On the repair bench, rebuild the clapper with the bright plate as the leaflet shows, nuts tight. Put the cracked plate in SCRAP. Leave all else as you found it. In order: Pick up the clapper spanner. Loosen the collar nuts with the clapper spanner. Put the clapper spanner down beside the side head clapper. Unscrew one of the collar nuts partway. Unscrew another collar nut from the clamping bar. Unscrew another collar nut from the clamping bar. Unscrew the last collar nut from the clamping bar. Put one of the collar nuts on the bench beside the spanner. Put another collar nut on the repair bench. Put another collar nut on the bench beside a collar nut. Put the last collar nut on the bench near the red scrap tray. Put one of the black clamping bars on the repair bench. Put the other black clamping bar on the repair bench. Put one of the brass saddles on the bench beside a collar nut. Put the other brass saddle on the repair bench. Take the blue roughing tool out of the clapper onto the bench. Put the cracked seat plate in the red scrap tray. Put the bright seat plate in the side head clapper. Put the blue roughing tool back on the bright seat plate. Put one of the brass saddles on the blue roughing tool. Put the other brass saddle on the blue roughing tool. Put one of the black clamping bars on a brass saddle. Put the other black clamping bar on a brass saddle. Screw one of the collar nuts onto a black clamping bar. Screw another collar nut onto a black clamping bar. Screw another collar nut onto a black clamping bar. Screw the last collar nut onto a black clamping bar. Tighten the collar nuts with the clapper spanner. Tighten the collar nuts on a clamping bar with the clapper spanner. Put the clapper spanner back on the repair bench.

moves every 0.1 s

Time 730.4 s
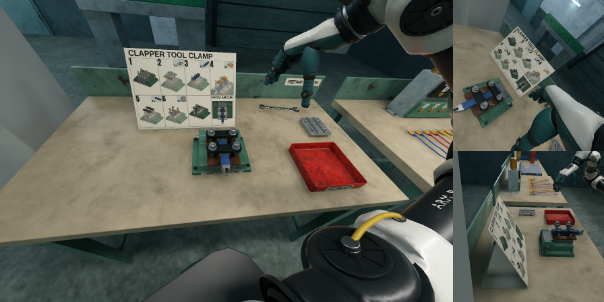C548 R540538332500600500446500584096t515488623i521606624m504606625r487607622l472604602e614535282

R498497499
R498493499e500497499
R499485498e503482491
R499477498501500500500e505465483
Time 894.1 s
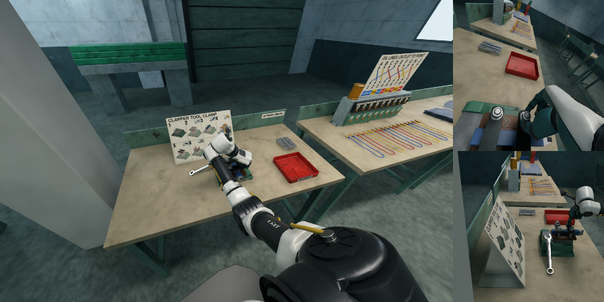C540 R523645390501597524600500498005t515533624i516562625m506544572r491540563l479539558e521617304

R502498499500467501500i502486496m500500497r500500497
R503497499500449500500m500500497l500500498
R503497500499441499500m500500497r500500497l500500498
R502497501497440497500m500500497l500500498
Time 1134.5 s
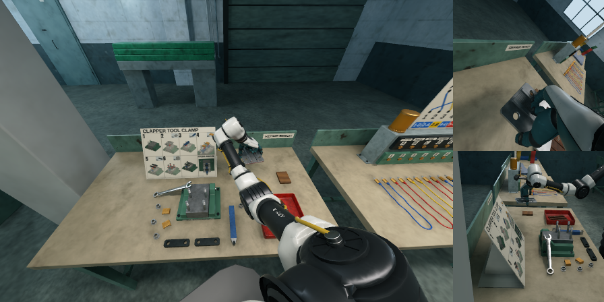C540 R527634397496600497591505542058t514507625i521542563m502618625r485615619l480538555e525609313

R488488499
hold
R500495498
R500495498500500499500
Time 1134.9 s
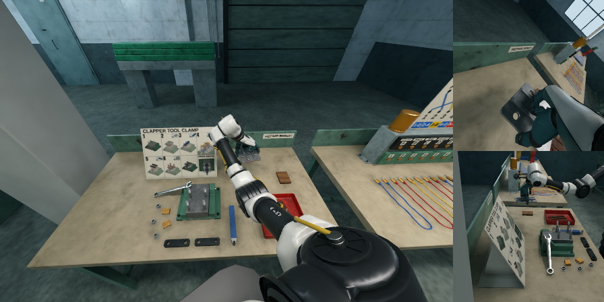C540 R524632397496600497590505543058t514507625i521542563m502618625r485615619l480538555e523608313

hold
hold
B500502499
B500508497
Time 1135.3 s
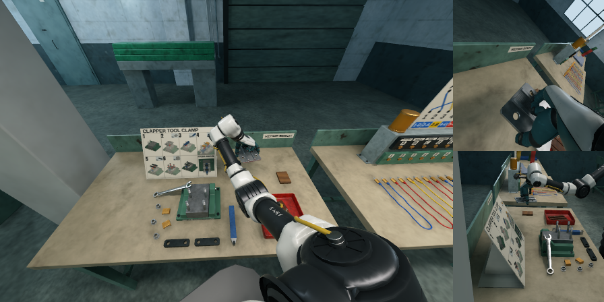C540 R524632397496600497590505543058t514507625i521542563m502618625r485615619l480538555e522608313

B499518493
B499528489
B499538486
B499546483
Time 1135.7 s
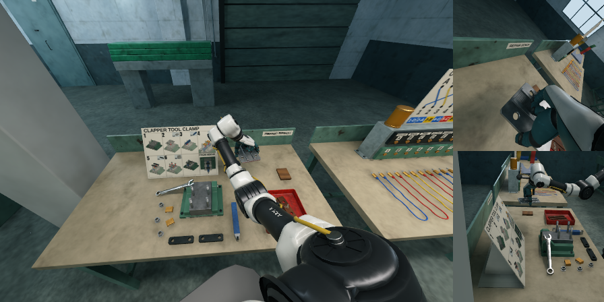C540 R523632396496600497590505543058t514507625i521542563m502618625r485615619l480538555e520608312

B499554480
R500496499500500499500 B499560477
B499563475
B499567474
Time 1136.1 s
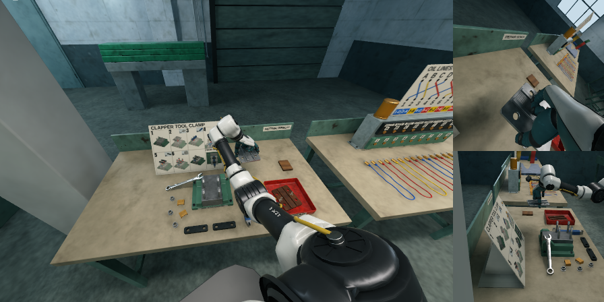C540 R523632397497600497590504543058t514507625i521542563m502618625r485615619l480538555e522608313

B499569473
B499570473
B499570473
B499566475
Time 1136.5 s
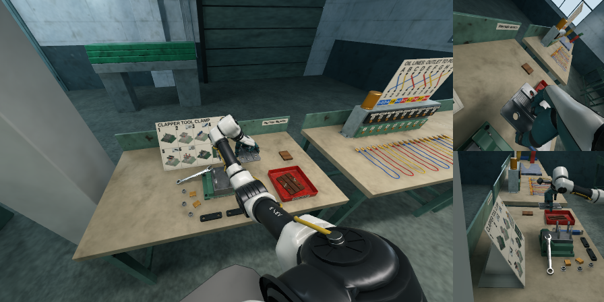C540 R524632397497600497590504543058t514507625i521542563m502618625r485615619l480538555e522608313

B499563476
B499558478
B499551480
B499544483
